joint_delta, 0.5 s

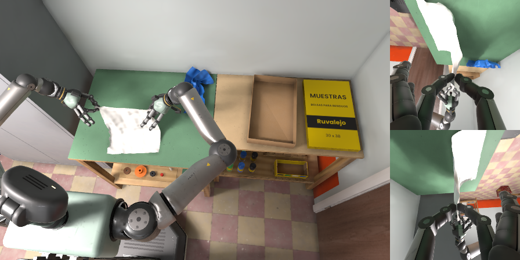R joints 88 49 -82 90 -63 30 -39, 594 -122 1066, 2 71 -71, -100 2 -1, 0, tips 0 -5 146, 23 88 140, 0 9 148, -23 88 140. L joints 87 50 -80 87 -67 32 -46, 596 150 1063, 0 -71 -71, 100 -1 1, 0, tips 0 8 145, 23 -88 140, 0 -7 149, -23 -89 140. Torso joints 757. Base. Camera 1 -467 2150, 42 10 -90, 10 -99 -6

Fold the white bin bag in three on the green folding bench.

R479532502560515494474501t500507497i500500500m500490496r500500500 L441597538672569427594501t500494498i500500500m500512495r500501500 B500500500
